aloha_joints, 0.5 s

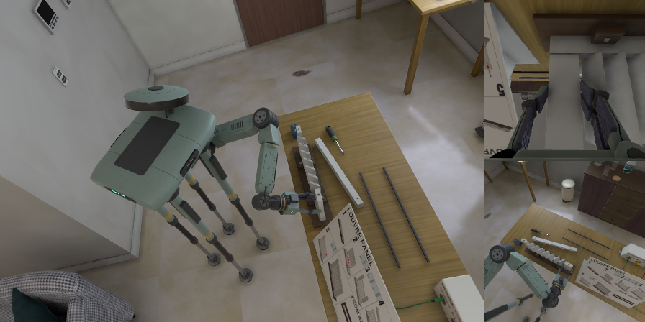R joints 63 112 103 108 125 97 63, 140 -603 931, 49 -70 -52, 82 58 0, 56. Torso joints 615. Base. Camera -398 -902 2170, 41 46 -79, 46 -85 -26
[1.106, 1.954, 1.794, 1.883, 2.186, 1.699, 1.107, 0.47, 0.615, 0.000, 0.000, 0.000]

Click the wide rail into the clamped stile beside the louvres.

[1.093, 1.961, 1.775, 1.880, 2.157, 1.685, 1.133, 0.39, 0.615, 0.000, 0.000, 0.000]
